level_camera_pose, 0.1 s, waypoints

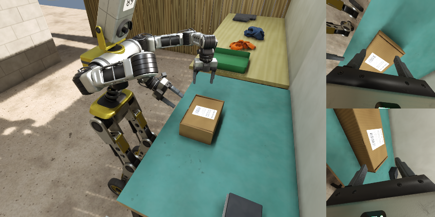R 61 585 748, 80 47 -38, 43 -88 -20, 80. L 205 542 858, 0 100 -4, 100 0 0, 80. Base. Camera 745, -1 65 76, 100 1 0
R515646437580547462543412480080 L551635465500600496600500500080 B500500500

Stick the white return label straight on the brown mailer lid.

done
